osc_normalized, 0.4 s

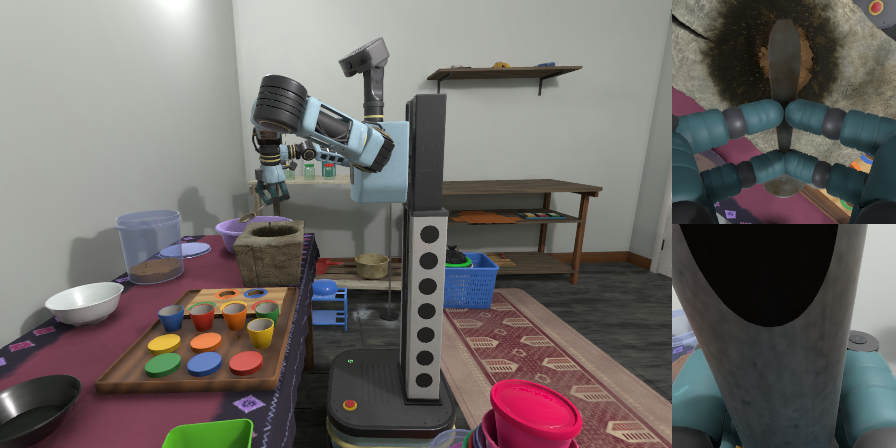R 525 -321 1076, 95 31 -5, 31 -95 0, 0, tips 19 12 115, 19 -17 84, -19 -20 80, -19 10 103. L 369 78 929, 6 -22 -97, -68 71 -21, 0, tips 19 8 108, 19 -8 108, -19 -6 107, -19 6 108. Base. Camera 118 1118 1106, 5 -97 -22, -100 -5 -2

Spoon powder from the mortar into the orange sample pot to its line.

[0.000, -0.002, 0.000, 0.000, 0.000, 0.000, 1.00, 0.000, 0.000, 0.000, 0.000, 0.000, 0.000, 0.000, 0.000, 0.000, 0.000, 0.000, 0.000, -0.022, -0.390, -0.090, 0.241, -0.167, -0.323, 1.00, 0.000, 0.000, 0.000, 0.000, 0.000, 0.000, 0.000, 0.000, 0.000, 0.000, 0.000, 0.000, 0.000, 0.000, 0.000]
